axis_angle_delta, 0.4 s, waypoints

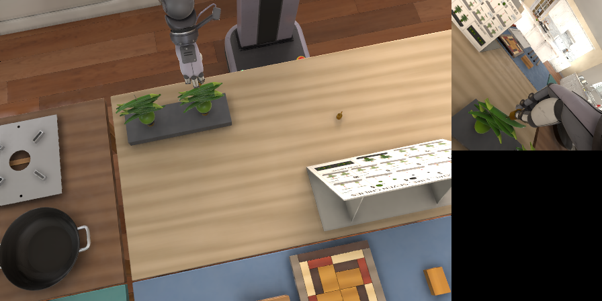R 506 -362 242, 2 -2 -100, 100 -1 2, 0, tips 13 33 105, 21 42 105, 5 42 105, -9 35 49. Base. Camera 986 -353 1109, -31 3 -95, 19 98 -3

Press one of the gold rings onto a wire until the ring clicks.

position: 0.0 0.0 -0.6; rotation: 0.21 0.95 -0.23 0.1; thumb: 0.1 0.7 -0.2; index: -0.2 -0.4 -0.1; middle: 0.0 -0.3 -0.2; ring: 0.0 0.0 0.0
